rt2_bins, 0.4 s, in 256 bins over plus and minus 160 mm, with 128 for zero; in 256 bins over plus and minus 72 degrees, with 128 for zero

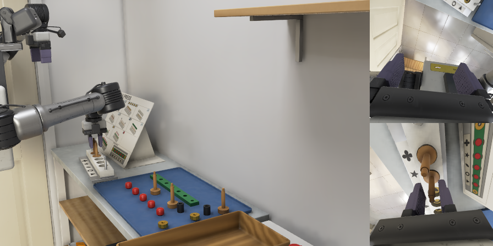R 494 110 96, 0 0 -100, 96 -27 0, 28. L 309 140 468, 0 0 -100, 0 -100 0, 94. Base. Camera -292 -1592 596, 58 78 -22, 80 -60 -3

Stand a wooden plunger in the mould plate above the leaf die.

0 128 92 167 128 128 128 180 128 128 128 128 128 128 0 128 128 128
